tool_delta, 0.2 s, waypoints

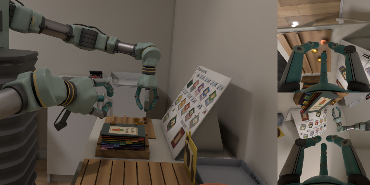R -80 170 801, 50 22 84, -41 -79 45, 17, tips 0 -16 146, 14 8 147, -14 8 147. L 52 302 1295, -1 100 0, 88 1 47, 29, tips 0 23 147, 20 -11 147, -19 -11 146. Base. Camera 1168, 1 18 98, 100 -6 0

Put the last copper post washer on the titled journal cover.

R500500500500500500501t500500501i500500500m500500500 L500499508500500500501i500500500m500500500 B500500500
